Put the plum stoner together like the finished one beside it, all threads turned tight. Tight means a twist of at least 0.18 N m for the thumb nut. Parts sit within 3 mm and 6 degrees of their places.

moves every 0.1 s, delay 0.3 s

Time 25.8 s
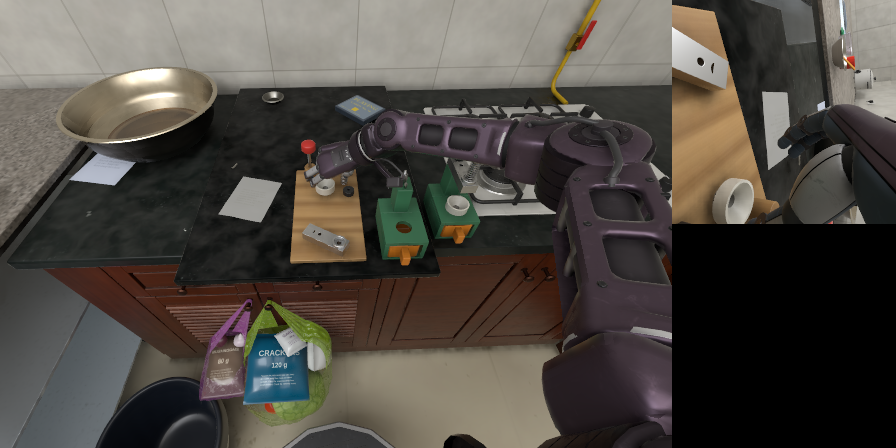C550 R498610380485583553404500473063t512502605i520577605m506577606r492534556l482533550e569554318 E489550

hold
hold
R501505501
R502512503
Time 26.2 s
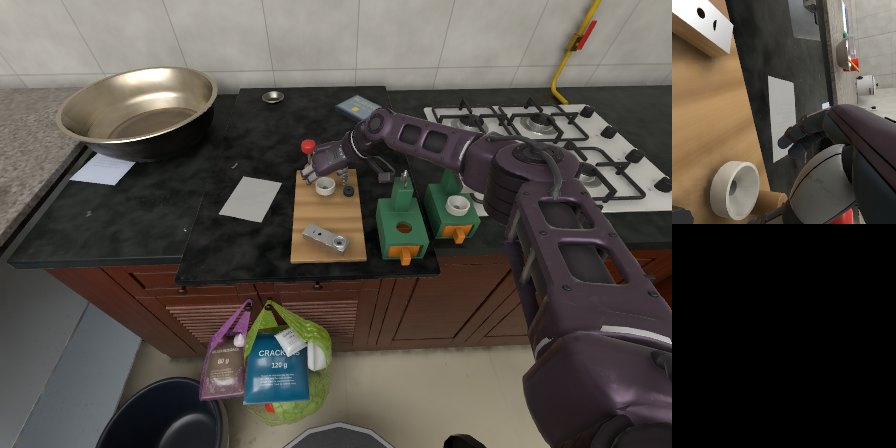C550 R496615387483584552405500469063t512502605i520577605m506577606r492534556l482533550e560562320 E489550

R501517504
R500517504
R499515503
R499513502
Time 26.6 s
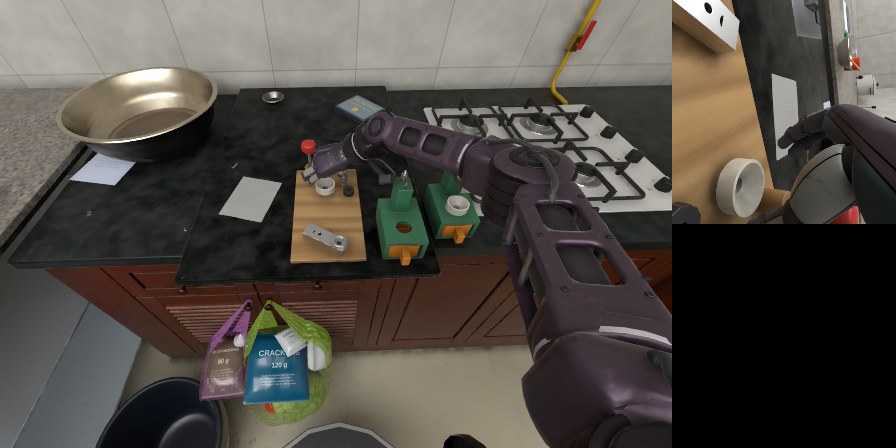C550 R496618388483583552405500470063t512502605i520577605m506577606r492534556l482533550e559563320 E489550

R499508501
hold
hold
hold
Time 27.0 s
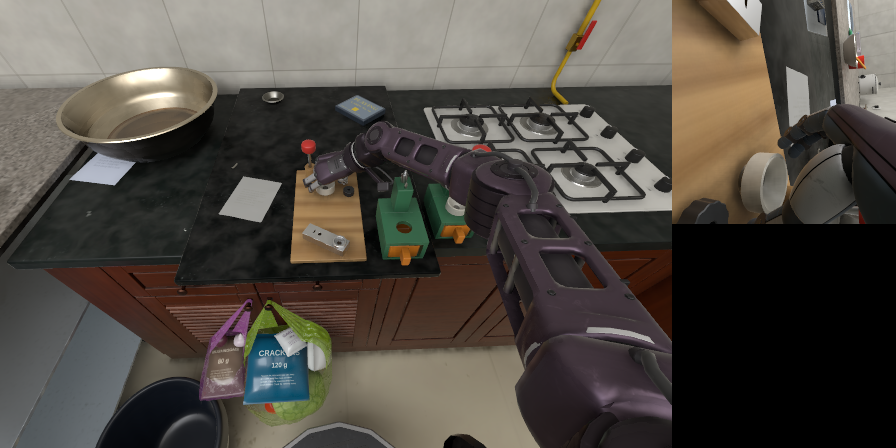C550 R496624389483584552405500470063t512502605i520577605m506577606r492534556l482533550e556568320 E489550

Rt500503500i500496500m500495500
hold
Ri500496500m500495500
Rt500502500i500496500m500495500
Rt500502500i500496500m500495500
